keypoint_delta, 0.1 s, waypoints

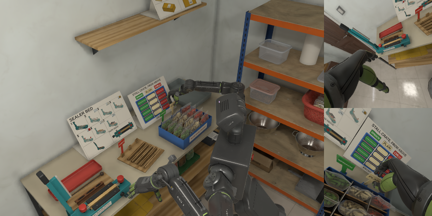R 32 1175 1621, -10 99 5, -76 -11 64, 21, tips 15 28 124, 24 65 125, 6 64 125, -10 39 63, -22 40 57. L -99 1016 749, 0 100 0, 93 0 -37, 96, tips 15 12 123, 21 -106 124, 4 -106 125, -13 -107 122, -28 -104 102. Base. Camera 1361, -2 60 80, 100 4 0

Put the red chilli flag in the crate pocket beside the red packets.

R500500500497500503503501497t500500500i500500500m500500500r499502502l500500500 L500500500 B500500500
